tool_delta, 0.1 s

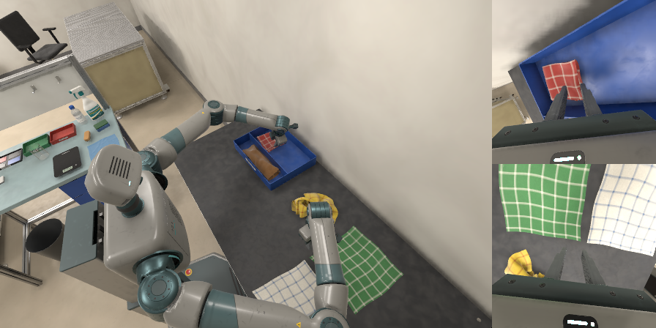R 140 1039 408, 0 100 0, -86 0 -51, 38. L 23 1086 1048, -15 90 42, 30 44 -84, 33. Base. Camera 1150, -10 77 63, 99 13 0

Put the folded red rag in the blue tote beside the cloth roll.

R500500500 L501491479485500500502 B500500500
